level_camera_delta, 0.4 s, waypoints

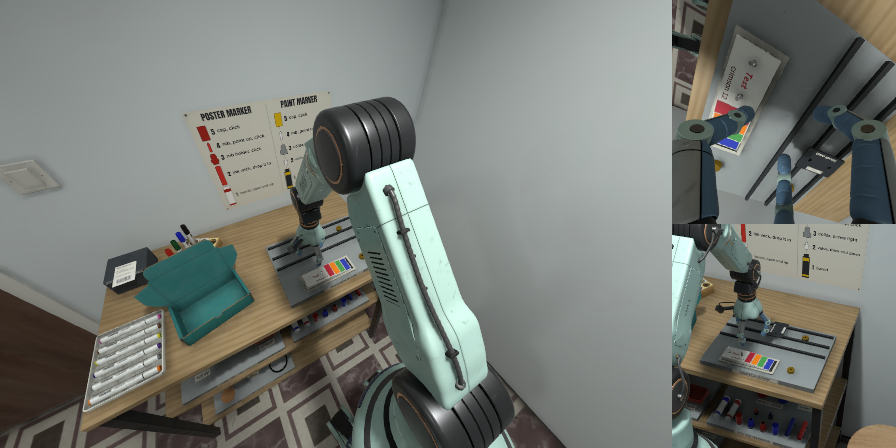R -82 631 491, 0 100 1, -47 -1 88, 75, tips 0 -46 147, 39 23 146, -39 23 147. Base. Camera 713, 0 70 71, 100 0 0

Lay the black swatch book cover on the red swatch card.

R496500576499565500501t500499500i500500500m500500500
